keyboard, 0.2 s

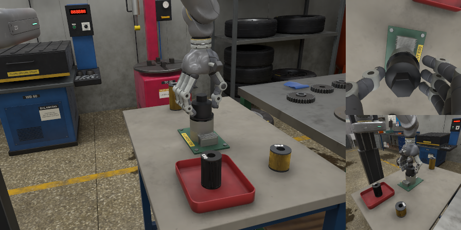R 76 305 834, 0 100 0, -93 0 -37, 70, tips 0 -48 176, 30 44 178, 0 45 178, -30 45 178. Camera 429, -2 38 93, 100 5 0

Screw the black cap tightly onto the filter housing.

> x8 thumb 0 4 0 index 0 -5 1 middle 0 -4 0 ring 0 -4 1
